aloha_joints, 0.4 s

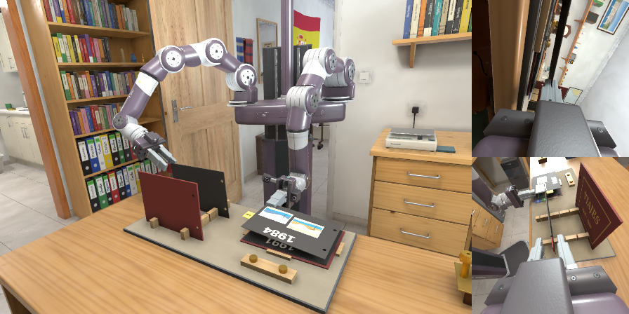R joints 53 52 34 60 -132 -77 33, 412 -389 153, 33 76 -56, 91 -42 -3, 29. L joints -34 77 47 61 10 -95 96, 489 -56 49, 91 -41 0, 4 9 100, 1. Torso joints 778. Base. Camera 1210 -30 415, -94 -16 -29, -15 99 -6
[-0.600, 1.344, 0.819, 1.066, 0.179, -1.651, 1.683, 0.01, 0.923, 0.906, 0.590, 1.040, -2.305, -1.337, 0.578, 0.31, 0.778, 0.000, 0.000, 0.000]

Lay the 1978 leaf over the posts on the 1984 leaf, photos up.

[-0.591, 1.371, 0.810, 1.043, 0.170, -1.650, 1.680, 0.00, 0.906, 0.901, 0.609, 1.055, -2.283, -1.299, 0.564, 0.00, 0.778, 0.000, 0.000, 0.000]
